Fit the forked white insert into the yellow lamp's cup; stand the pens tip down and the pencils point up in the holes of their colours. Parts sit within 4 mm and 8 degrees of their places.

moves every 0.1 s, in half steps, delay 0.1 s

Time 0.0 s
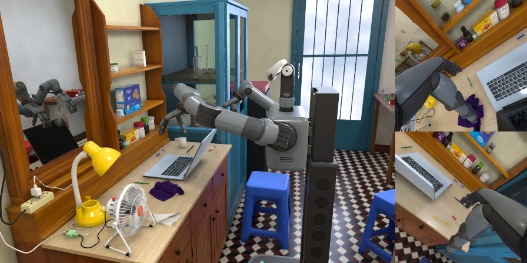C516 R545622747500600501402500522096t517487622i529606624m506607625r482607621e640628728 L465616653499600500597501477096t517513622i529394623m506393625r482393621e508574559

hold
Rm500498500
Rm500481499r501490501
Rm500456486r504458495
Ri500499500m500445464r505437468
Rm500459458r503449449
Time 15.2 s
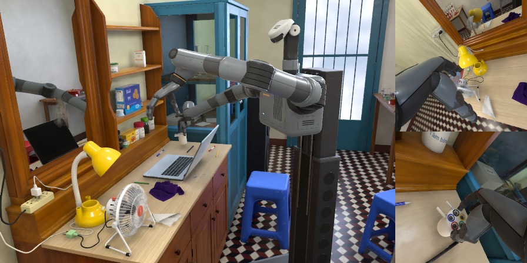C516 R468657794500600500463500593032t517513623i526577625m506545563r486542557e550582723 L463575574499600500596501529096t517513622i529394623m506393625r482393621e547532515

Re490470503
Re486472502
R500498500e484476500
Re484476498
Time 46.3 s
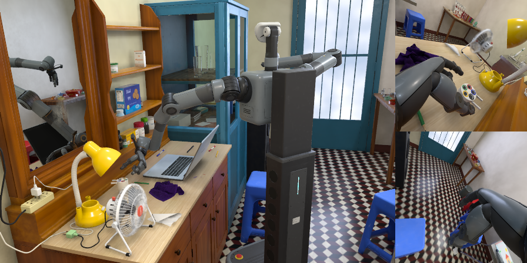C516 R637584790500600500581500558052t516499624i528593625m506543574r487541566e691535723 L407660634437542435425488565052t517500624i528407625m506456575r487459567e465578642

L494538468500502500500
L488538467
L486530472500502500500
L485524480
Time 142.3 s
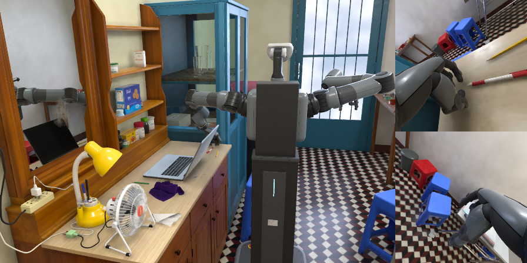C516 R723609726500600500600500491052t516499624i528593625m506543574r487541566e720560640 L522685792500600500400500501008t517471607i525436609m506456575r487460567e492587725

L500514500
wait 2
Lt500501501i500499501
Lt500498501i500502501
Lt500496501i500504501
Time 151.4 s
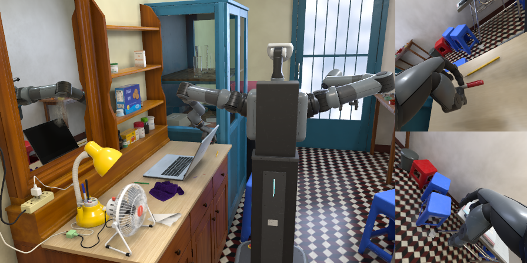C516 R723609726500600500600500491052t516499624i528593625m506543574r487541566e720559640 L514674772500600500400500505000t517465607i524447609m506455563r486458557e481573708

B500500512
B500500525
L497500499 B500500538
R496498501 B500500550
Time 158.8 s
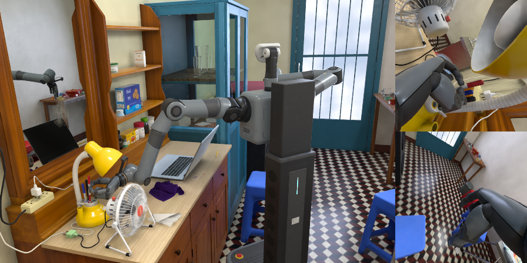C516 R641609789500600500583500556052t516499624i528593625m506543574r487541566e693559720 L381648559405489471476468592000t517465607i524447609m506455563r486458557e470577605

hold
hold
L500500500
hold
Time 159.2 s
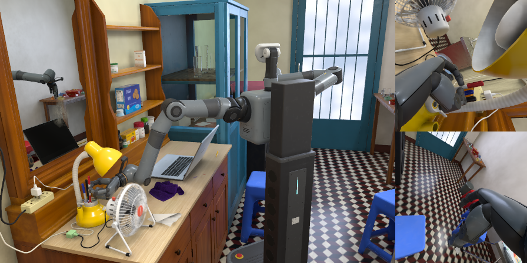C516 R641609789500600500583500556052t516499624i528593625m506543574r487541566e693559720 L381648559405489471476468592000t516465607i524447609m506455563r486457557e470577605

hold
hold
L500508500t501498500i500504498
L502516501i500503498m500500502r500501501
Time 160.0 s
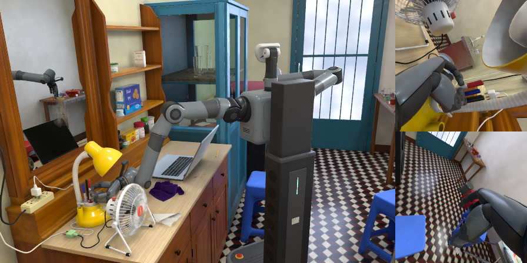C516 R641608789500600500583500556052t516499624i528593625m506543574r487541566e693559720 L381652559405489471476468592000t517466608i524447608m506456567r487458559e469581606

Lr500501502
Li500501499m500500502
L500500500t500499500i500501499
Lm500500499
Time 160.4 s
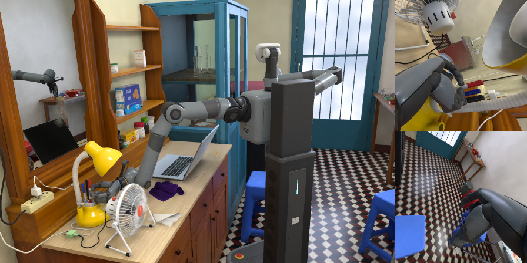C516 R641609789500600500583500556052t516499624i528593625m506543574r487541566e693559720 L381652559405489471476468592000t517466608i524447609m506456569r487459561e469581606

Lt500501500i500499500m500500499r500500499
Lt500502500
Lt500503500i500498500
Lt500503500i500496500
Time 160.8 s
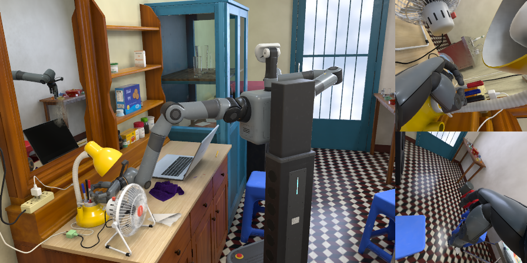C516 R641609789500600500583500556052t516499624i528593625m506543574r487541566e693559720 L381652559405489471476468592000t517468608i525446609m506456568r487459560e469581606

Lt501503500i501492500m500500503r500500503
Lt501501500m500500505r500501505
Lm500500505
Lr500500503
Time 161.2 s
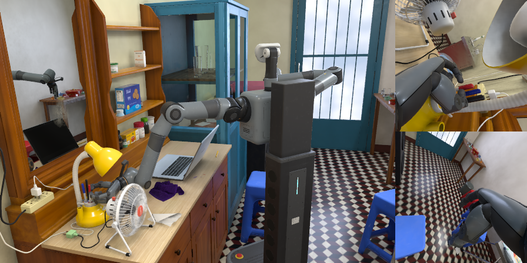C516 R641609789500600500583500556052t516499624i528593625m506543574r487541566e693559720 L381652559405489471476468592006t517470608i525438609m506457573r487460565e469581606

Lm500500502r500500502
hold
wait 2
L521498506t500502500i500498500
L544494513
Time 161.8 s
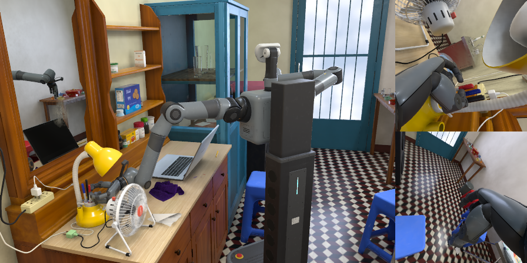C516 R641608789500600500583500556052t516499624i528593625m506543574r487541566e693559720 L383652559405489471476468592007t518470608i525437609m506457575r487460567e469579606

L561484520503498488500
L568472524511496478500
L559458534522486482500
L544448540532472491500
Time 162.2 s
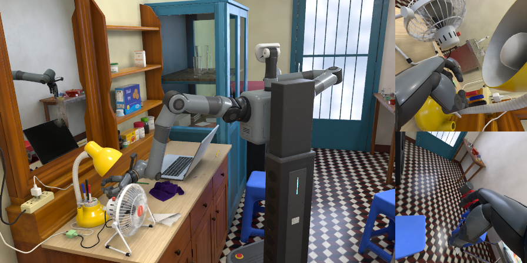C516 R641608789500600500583500556052t516499624i528593625m506543574r487541566e693559720 L395648563405501468470466589009t517471608i526436609m506457575r487460567e473568603

L535444544536464498500e546438472
L531444545539462501500e547452468
L531444543539462501500
L532440541537462501500
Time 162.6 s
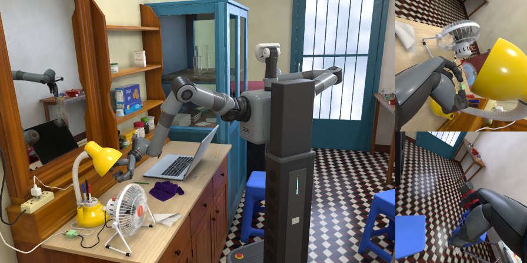C516 R641609789500600500583500556052t516499624i528593625m506543574r487541566e693559720 L403636572417514447449444565009t517471608i526436609m506457575r487460567e483554597

L530440540539460501500
L529440542539460501500
L530440540539460501500
L528446538535464500500
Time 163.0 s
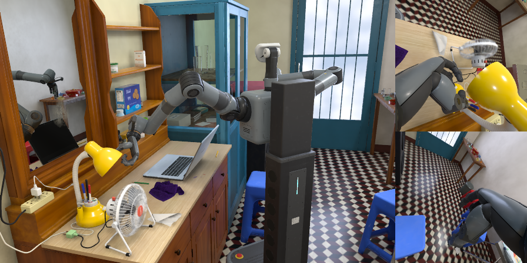C516 R641609789500600500583500556052t516499624i528593625m506543574r487541566e693559720 L411624581434532432435430530009t517471608i526436609m506457575r487460567e492548591

L518466524523478501500
hold
hold
L498500499501498498500
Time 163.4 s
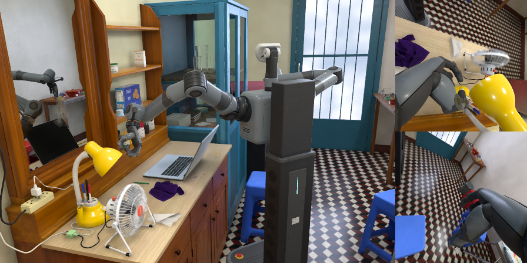C516 R641609789500600500583500556052t516499624i528593625m506543574r487541566e693559720 L415618584443541429433427511009t517471608i526436609m506457575r487460567e495547589

hold
L500500500500500500500
L500500500
L497498503
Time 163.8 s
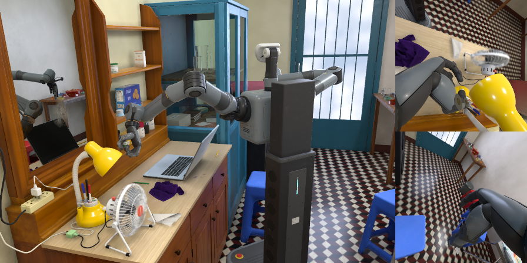C516 R641609789500600500583500556052t516499624i528593625m506543574r487541566e693559720 L415619584444542428432427510009t517471608i526436609m506457575r487460567e495547589

L492496512499502502500
L486496525501504504500
L480494538500504506500
L476492553500506508500e477502520
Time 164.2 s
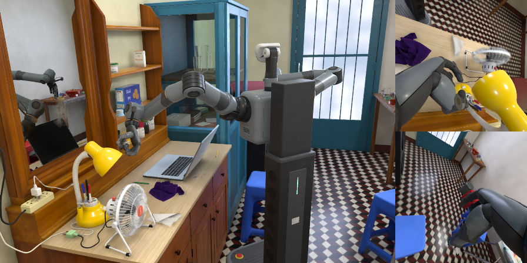C516 R641608789500600500583500556052t516499624i528593625m506543574r487541566e693559720 L412617589441540430435425512009t517471608i526436609m506457575r487460567e493548590

L471496569502508509500e473500527
L472500581506508508500e470502531
L473504592508508509500e466508531
L476510603508510509500e463514533
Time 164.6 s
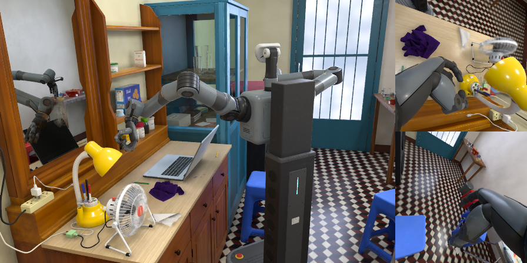C516 R641609789500600500583500556052t516499624i528593625m506543574r487541566e693559720 L406617604436539434440421513009t517471608i526436609m506457575r487460567e488548595

L481518613512510510500e462518537
L487526619517508507500e462524537
L497534622520508504500e460534536
L505540623522506502500e461540532
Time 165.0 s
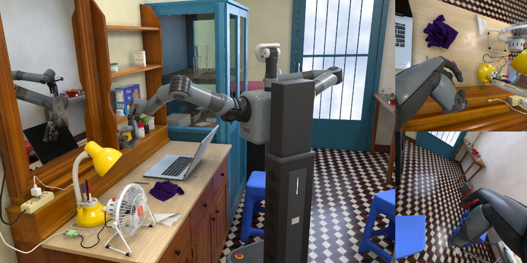C516 R641609789500600500583500556052t516499624i528593625m506543574r487541566e693560720 L402622630429541442445417508009t517471608i526436609m506457575r487460567e480553603

L514546621525502499500e464548531
L523550613530498496500e467550528
L530552603531492493500e473558519
L533548593534488489500e478564512
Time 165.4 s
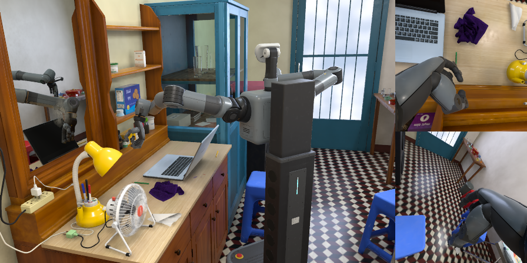C516 R641609789500600500583500556052t516499624i528593625m506543574r487541566e693560720 L407634659431554452443418488009t517471608i526436609m506457575r487460567e470567611

L534548577535484487500e485568502
L532542562536478486500e491568495
L528536548536472484500e497568489
L520530531534468483500e501566484
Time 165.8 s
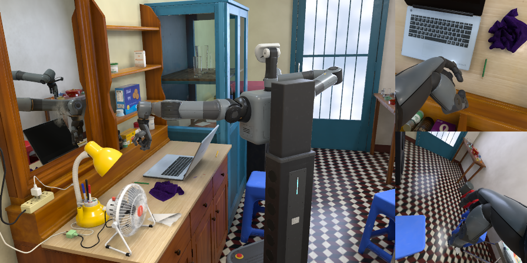C516 R641608789500600500583500556052t516499624i528593625m506543574r487541566e693560720 L414643673443571458440430462009t517471608i526436609m506457575r487460567e467578611

L514526515532466482500e509568478
L507522498530462482500e515564471
L499518483528460481500e520558468
L494514471526460483500e522552467
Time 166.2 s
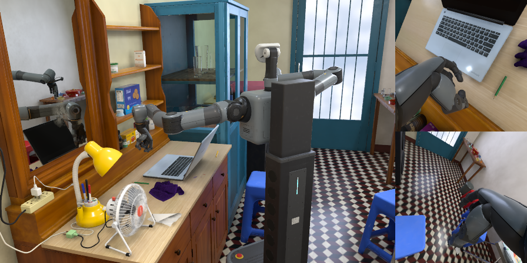C516 R641609789500600500583500556052t516499624i528593625m506543574r487541566e693559720 L417650675465587465447450431009t517471608i526436609m506457575r487460567e469593607

L491510462523460486500e525546466
L488510455520462487500e525538466
L487508452518464489500e526534468
L488506450514468489500e525530472
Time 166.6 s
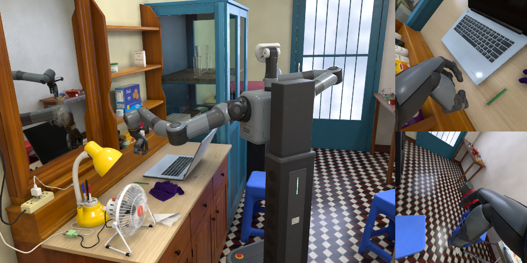C516 R641609789500600500583500556052t516499624i528593625m506543574r487541566e693559720 L416652666485595473466469411009t517471608i526436609m506457575r487460567e474603599

L489504453511472491500e522522475
L492502458509476492500e518518480
L494500465506480493500
L495502474506486495500
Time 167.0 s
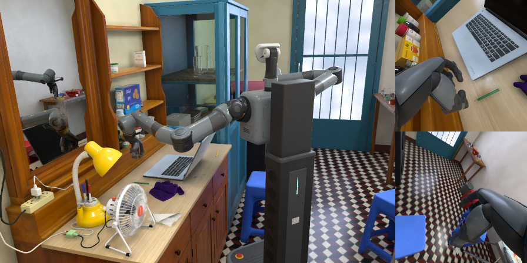C516 R641608789500600500583500556052t516499624i528593625m506543574r487541566e693560720 L414653657496598479484479404009t517471608i526436609m506457575r487460567e480609593

L496502484502492499500
hold
hold
hold
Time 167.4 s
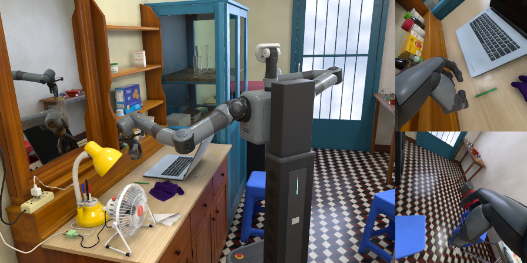C516 R641608789500600500583500556052t516499624i528593625m506543574r487541566e693560720 L413654654499598481489481402009t517471608i526436609m506457575r487460567e481610591

hold
L492526500511490499500
L482552499521480500500
L478564498525476501500
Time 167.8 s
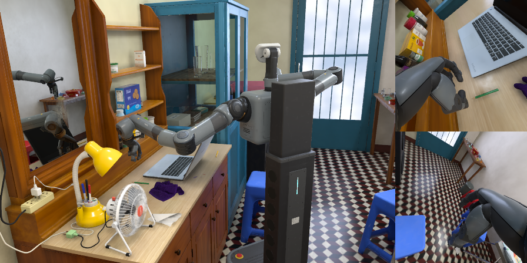C516 R641609789500600500583500556052t516499624i528593625m506543574r487541566e693560720 L412659654500599489496489401009t517471608i526436609m506457575r487460567e483614591

L478558498525478501500
L488536498515486500500
hold
hold
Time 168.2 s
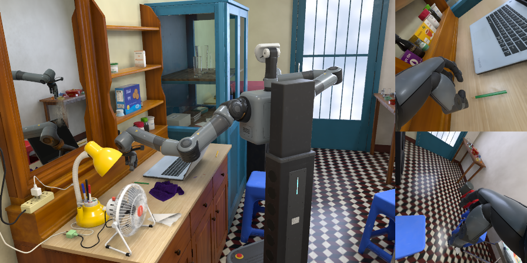C516 R641608789500600500583500556052t516499624i528593625m506543574r487541566e693560720 L409667654501600500507500400009t517471608i526436609m506457575r487460567e487620592

hold
L508524494
L518548489
L523558486501502502500
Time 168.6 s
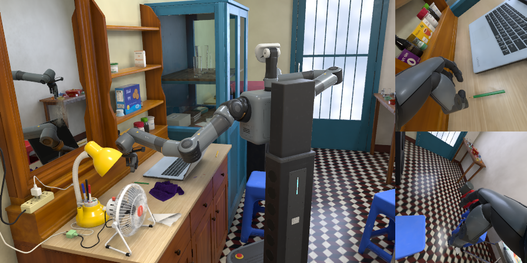C516 R641609789500600500583500556052t516499624i528593625m506543574r487541566e693560720 L411673653501600500507500400009t517471608i526436609m506457575r487460567e489622591

L522554488501502502500
L518548489
L511540493
L506534495
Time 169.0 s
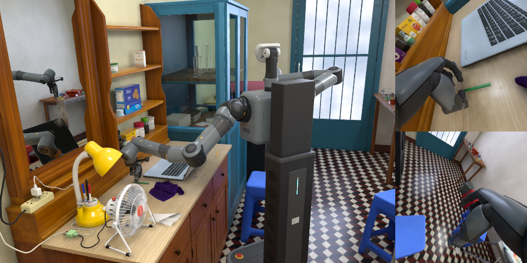C516 R641609789500600500583500556052t516499624i528593625m506543574r487541566e693560720 L414683651500600500506500400009t517471608i526436609m506457575r487460567e493626590

L502524499
L500512500
hold
L500500500
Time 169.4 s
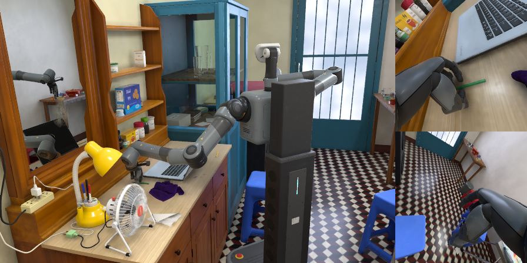C516 R641609789500600500583500556052t516499624i528593625m506543574r487541566e693560720 L415687651500600500506500400009t517471608i526436609m506457575r487460567e493627591

hold
hold
L500502500
L500506500
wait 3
Lt500495500i500504500
hold
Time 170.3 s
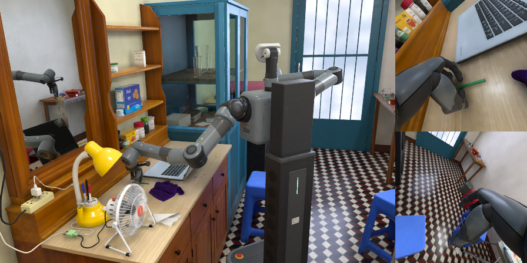C516 R641609789500600500583500556052t516499624i528593625m506543574r487541566e693560720 L415687651500600500506500400008t518471607i525437609m506457575r487460567e493628591

Li500504500
Li500504501
Li500504501
Lt500499501i500504501
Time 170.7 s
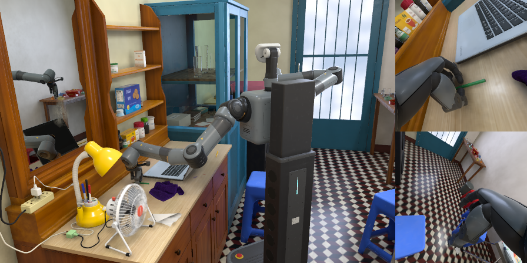C516 R641609789500600500583500556052t516499624i528593625m506543574r487541566e693560720 L415687651499600500506500400001t518466607i525441609m506457575r487460567e493628591

Lt500497500i500505500
Li500505500
Lt500496500i500505500
Lt500501500i500501500
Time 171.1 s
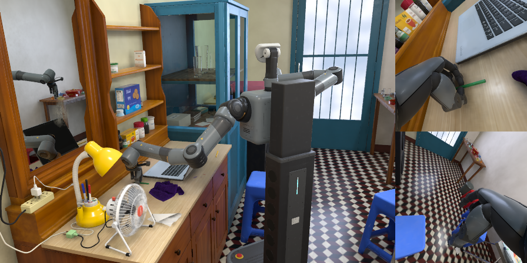C516 R641609789500600500583500556052t516499624i528593625m506543574r487541566e693560720 L415687651499600501506501400000t518464607i524447609m506457575r487460567e493628591

Lt500498499i500502498m500500499r500500499
Lm500500497r500500497
Lt501496499i500503499
Li500503499m500500497r500500497
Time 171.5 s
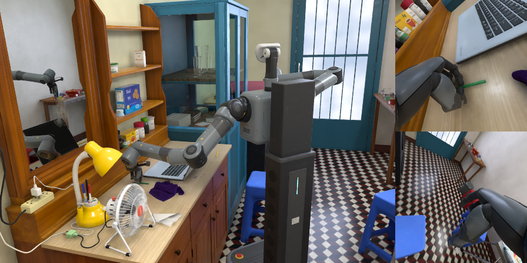C516 R641609789500600500583500556052t516499624i528593625m506543574r487541566e693560720 L415687651500600500506500400000t517464607i524447608m506457573r487460565e493628591

Lm500500497
Lt500497499r500499498
hold
L501500498
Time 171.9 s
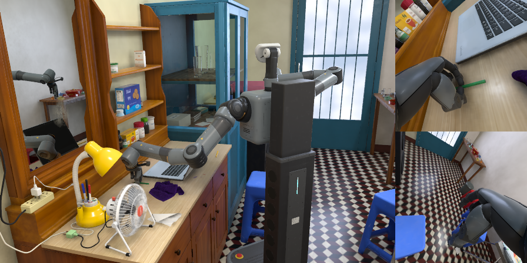C516 R641609789500600500583500556052t516499624i528593625m506543574r487541566e693560720 L415687651500600500506500400000t517463607i524447609m506457569r487459562e493628591

L501492498
L500482500
L500472500t501496499i499505498m500499498r500500499
L500460500i499506497r500499498
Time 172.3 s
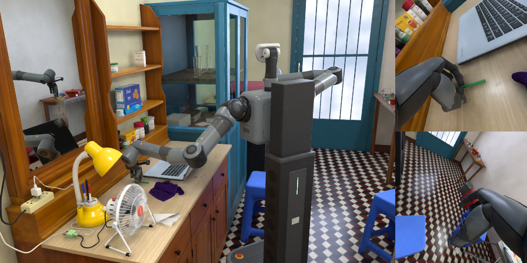C516 R641608789500600500583500556052t516499624i528593625m506543574r487541566e693560720 L415684651500600500506500400000t517463607i524447609m506456569r487459562e493627590

L500446500t501495498m500500497r500499497e496478486
L501454502t502493497i500507496m500500497e495480488
L500478500r500499498
L500496500m500499498r500499498
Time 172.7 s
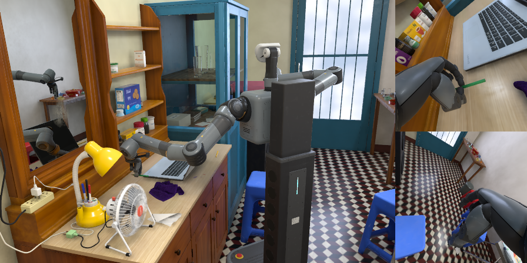C516 R641609789500600500583500556052t516499624i528593625m506543574r487541566e693559720 L415675651499600500506500400000t517463607i524448609m506456565r487458558e493623588

hold
L500500500
L497488482495494509500
L490468451484484526500
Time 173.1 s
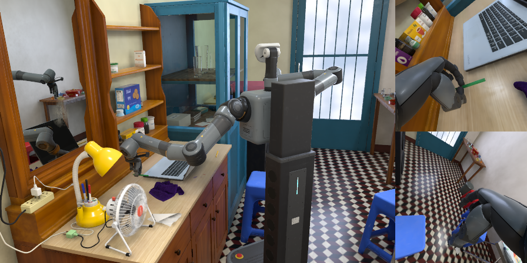C516 R641609789500600500583500556052t516499624i528593625m506543574r487541566e693559720 L414674649497600499508499400000t517463607i524448610m506455564r486457557e494623586

L487454431476478539500
L487450425475474543500
L484452426474474545500
L482454428474474545500
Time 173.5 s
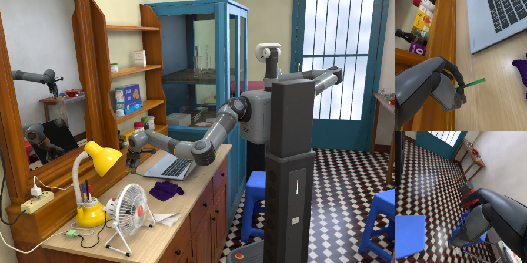C516 R641608788500600500583500556052t516499624i528593625m506543574r487541566e693559720 L411665635472594480526487404000t517463607i524448610m506455564r486457557e502619577

L482454428475476543500
L482454426473476542500
L482454426472474544500
L480456427474474545500
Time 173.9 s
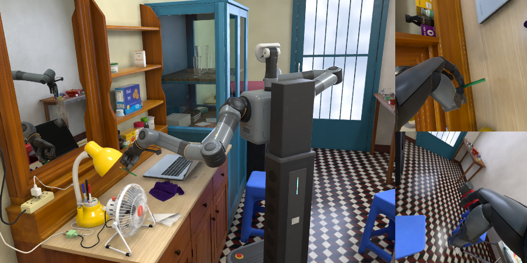C516 R641608789500600500583500556052t516499624i528593625m506543574r487541566e693559720 L405652616448572453551482416000t517463607i524448610m506455564r486457557e515620570

L478460427474474545500
L477462424472474544500i500508495m500500499
L473470421474474545500
L469482416478476546500
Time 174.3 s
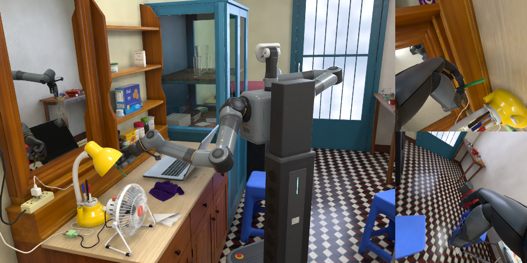C516 R641609789500600500583500556052t516499624i528593625m506543574r487541566e693559720 L400642598441542431572489431000t517463607i524448609m506455563r486457557e523628574

L463498414481480544500
L457512412481482544500
L457520418484484541500e498574585
L466524433486488533500e487552571
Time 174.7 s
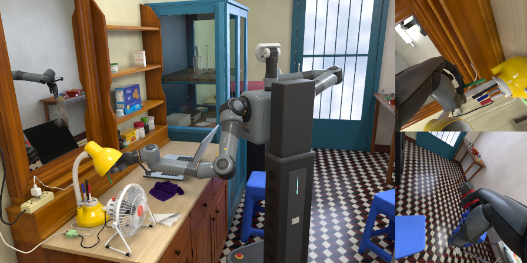C516 R641609789500600500583500556052t516499624i528593625m506543574r487541566e693559720 L392641581442516420581504441000t517463607i524448610m506455563r486457557e525639583

L471522443488490528500e478522539
L473522450491492522500
L482512470494496515500
L495504490
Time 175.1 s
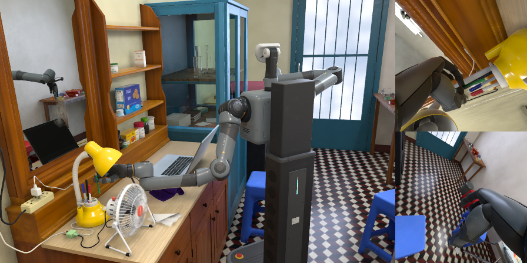C516 R641609789500600500583500556052t516499624i528593625m506543574r487541566e693559720 L386645569446498416583516447000t517463607i524448610m506455563r486457557e521645593

hold
hold
hold
hold
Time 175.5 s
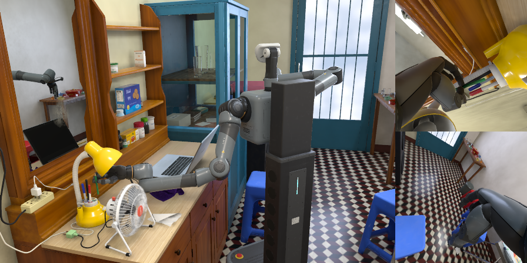C516 R641609789500600500583500556052t516499624i528593625m506543574r487541566e693559720 L386644569446497416583516446000t517463607i524448610m506455563r486457557e520644591

L497506489
L494510479501502498500
L488508476
L486504477
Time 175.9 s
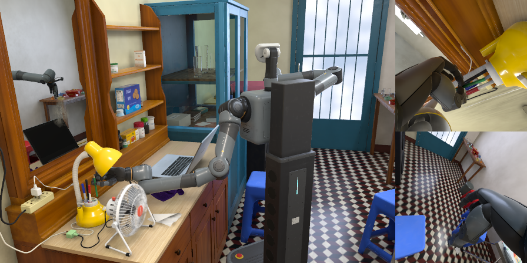C516 R641609789500600500583500556052t516499624i528593625m506543574r487541566e693559720 L385646565445497416582516446000t517463607i524448610m506455563r486457557e519642589

L490502485
hold
hold
hold
hold
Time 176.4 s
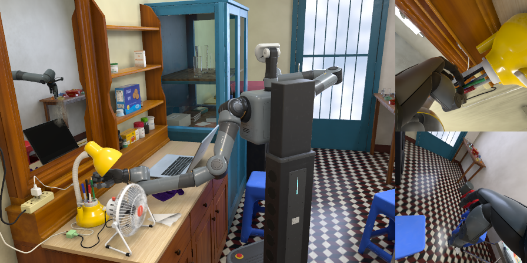C516 R641609789500600500583500556052t516499624i528593625m506543574r487541566e693559720 L383646564445497416582516446000t517463607i524448610m506455563r486457557e517641588

L507500496
L513500491
L511502493
L503504497
